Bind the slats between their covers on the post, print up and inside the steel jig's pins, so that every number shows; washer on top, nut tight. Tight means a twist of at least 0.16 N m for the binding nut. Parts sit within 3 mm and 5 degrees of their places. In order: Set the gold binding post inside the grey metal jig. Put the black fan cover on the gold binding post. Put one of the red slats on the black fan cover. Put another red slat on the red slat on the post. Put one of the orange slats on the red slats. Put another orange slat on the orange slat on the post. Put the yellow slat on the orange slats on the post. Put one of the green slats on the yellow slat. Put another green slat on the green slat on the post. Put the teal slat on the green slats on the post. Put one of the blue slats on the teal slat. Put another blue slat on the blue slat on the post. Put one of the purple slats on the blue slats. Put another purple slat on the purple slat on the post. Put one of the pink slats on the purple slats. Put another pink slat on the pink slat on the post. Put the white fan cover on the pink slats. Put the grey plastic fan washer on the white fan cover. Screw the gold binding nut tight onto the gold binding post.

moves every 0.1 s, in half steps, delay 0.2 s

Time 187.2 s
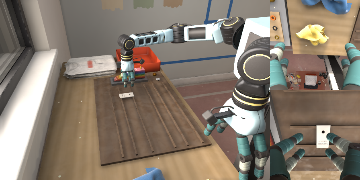C533 R488635481500600500521500402044t519470631i519530631m481530631r481470631e557579513 L554589328500600500475500597111t519566631i519434631m481434631r481566631e616555290

R501520496
hold
hold
hold
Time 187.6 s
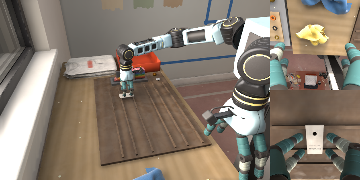C533 R487644477500600500521500402044t519470631i519530631m481530631r481470631e556583510 L554589328500600500475500597111t519566631i519434631m481434631r481566631e616555289

hold
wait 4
R503510503
R503520503
R504528501
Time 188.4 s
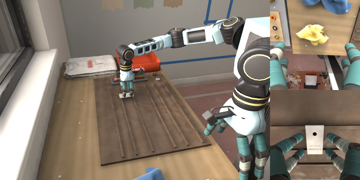C533 R487644477500600500521500402044t519470631i519530631m481530631r481470631e556583510 L554589328500600500475500597111t519566631i519434631m481434631r481566631e616555290

R503526500
R503518500
hold
R503504500500502500500
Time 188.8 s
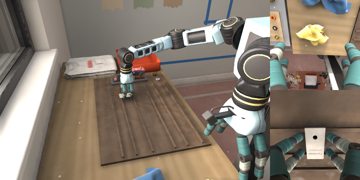C533 R487649477500600500521500402044t519470631i519530631m481530631r481470631e556584509 L554589328500600500475500597111t519566631i519434631m481434631r481566631e616555290

hold
hold
hold
Rt500504500i500496500m500495500r500505500
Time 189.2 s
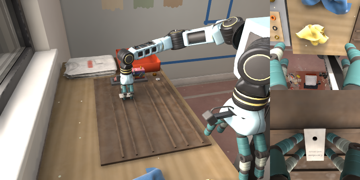C533 R487649477500600500521500402044t518470631i519530631m481530631r481470631e556585509 L554589328500600500475500597111t519566631i519434631m481434631r481566631e616555290

hold
Rt500504500i500495500
Rt500504500i500496500m500499500r500501500
Rt500499500i500499500m500501500r500499500
Rt500502500i500496499m500495499r500505499
Rt500506499i500490498m500489498r500511498
Rt500509498i500487497m500485497r500515497
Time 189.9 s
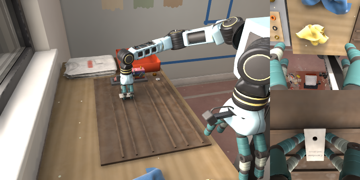C533 R487649477500600500521500402038t518473631i519527631m481528631r481472631e556585509 L554589328500600500475500597111t519566631i519434631m481434631r481566631e616555289

R501484501t500507498i500490497m500489497r500511497
R503460500t500505499i500492498m500491498r500509498
R503428506
R506396514
R514382538i500491498
